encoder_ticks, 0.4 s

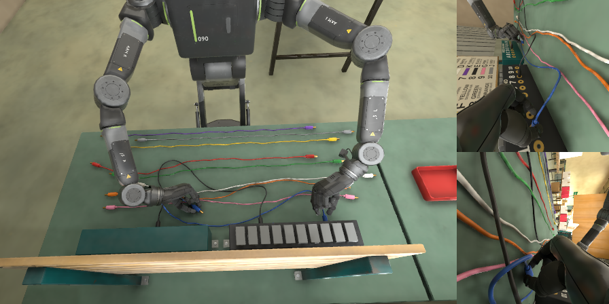R joints 78 18 -121 35 -4 68 8, 588 -96 13, 46 56 -70, -77 64 1, 5, tips 15 32 125, 16 60 126, 7 44 67, -10 41 59, -21 40 54. L joints 90 46 -128 60 11 34 18, 636 323 60, 72 -4 -69, 4 100 -2, 9, tips 15 -29 124, 15 -64 125, 7 -43 74, -10 -40 66, -21 -39 60. Torso joints 326. Base. Camera 832 32 809, -50 -1 -87, 4 100 -3
2936,2258,668,2448,2006,2827,2137,5,15,32,125,16,60,126,7,44,67,-10,41,59,-21,40,54,3069,2577,590,2734,2175,2438,2248,9,15,-29,124,15,-64,125,7,-43,74,-10,-40,66,-21,-39,60,326,0,0,2048

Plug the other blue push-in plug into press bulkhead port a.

2936,2258,667,2448,2006,2826,2137,9,15,30,125,15,64,126,7,44,67,-10,42,59,-21,40,55,3069,2577,590,2734,2174,2438,2248,9,15,-29,124,15,-64,125,6,-43,74,-10,-40,66,-21,-39,60,326,0,0,2048
